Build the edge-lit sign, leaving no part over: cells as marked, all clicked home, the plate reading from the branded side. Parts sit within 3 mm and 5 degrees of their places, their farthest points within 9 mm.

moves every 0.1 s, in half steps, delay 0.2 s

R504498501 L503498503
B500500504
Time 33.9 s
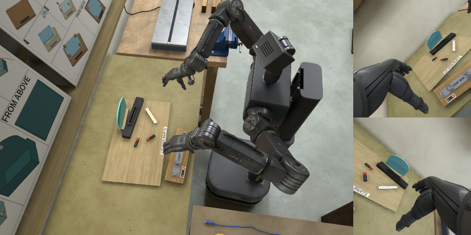C559 R492759452500600500403500524081t513490603i518589604m503590605r489590602l476588586e554698510 L498740361500600500597500477081t513510603i518411604m503410605r489410602l476412586e587715326

B500500513
B500501526
R502500501 B500501539
B500501550
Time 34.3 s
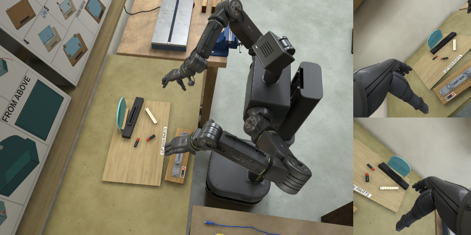C559 R492759449500600500402500521081t513490603i518589604m503590605r489590602l476588586e553698509 L500740358501600500598499479081t513510603i518411604m503410605r489410602l476412586e588715326

B500501560
R503498503 B501502567
L504498502 B501502573
B500502576
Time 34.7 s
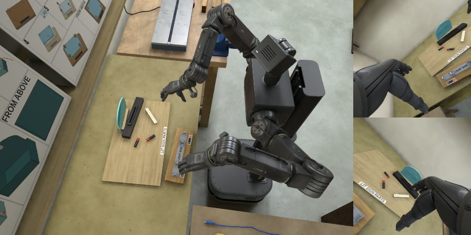C559 R492759430500600500400500505081t513490603i518589604m503590605r489590602l476588586e544698500 L514740341501600500600500495081t513510603i518411604m503410605r489410602l476412586e605715323

B500501576
B500501574
B500501570
B500502563
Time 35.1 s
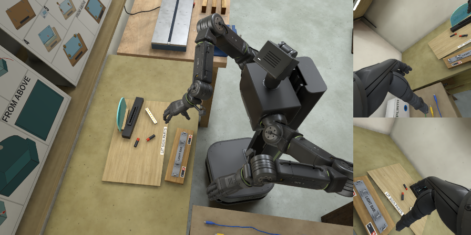C559 R497759402500600500401500483081t513490603i518589604m503590605r489590602l476588586e532698483 L539740321500600500598500518081t513510603i518411604m503410605r489410602l476412586e631715325

B501502554
B501501544
B500500532
B500500519
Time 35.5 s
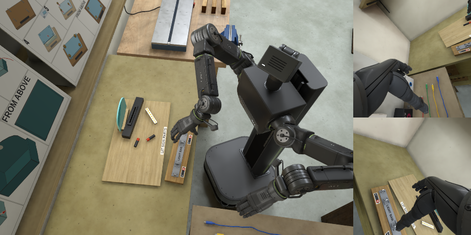C559 R505759382500600500406500465081t513490603i518589604m503590605r489590602l476588586e525698467 L561740310500600500594500535081t513510603i518411604m503410605r489410602l476412586e652715330

hold
hold
hold
hold
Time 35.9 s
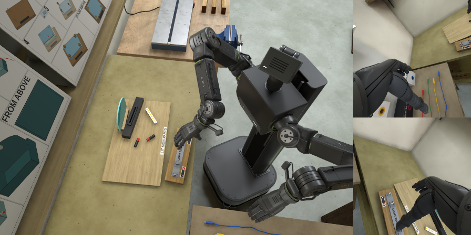C559 R508759377500600500408500461081t513490603i518589604m503590605r489590602l476588586e523698461 L567739308500600500592500540081t513510603i518411604m503410605r489410602l476412586e659715333

hold
hold
hold
hold
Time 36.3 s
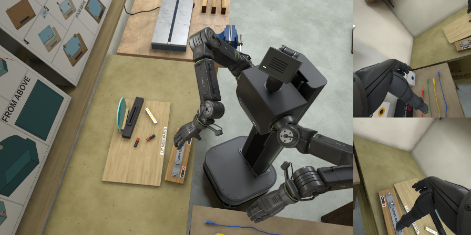C559 R508759377500600500408500461081t513490603i518589604m503590605r489590602l476588586e523698461 L567740307500600500592500539081t513510603i518411604m503410605r489410602l476412586e659715333

E496499
E478495
E447488
E413481
E386475
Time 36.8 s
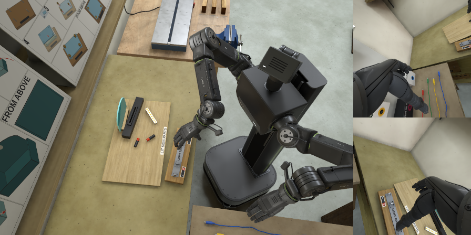C559 R507759377500600500408500461081t513490603i518589604m503590605r489590602l476588586e523698461 L567740307500600500592499539081t513510603i518411604m503410605r489410602l476412586e659715333

E373472
E376473
E395477
E428484
